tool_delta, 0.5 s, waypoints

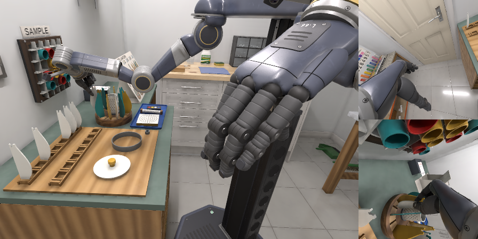R -409 326 907, 36 90 25, -42 -8 90, 0, tips 16 40 125, 16 54 126, 7 45 63, -10 43 56, -22 41 51. L 94 126 203, 0 100 0, 89 0 46, 96, tips 15 12 123, 21 -106 124, 4 -106 125, -13 -107 122, -28 -104 102. Base. Camera 485, 2 44 90, 100 -5 0

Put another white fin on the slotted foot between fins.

R504496509498499494500t502510497i501490497m500499500r500500500l501499501 L500500500500500500500 B500499500
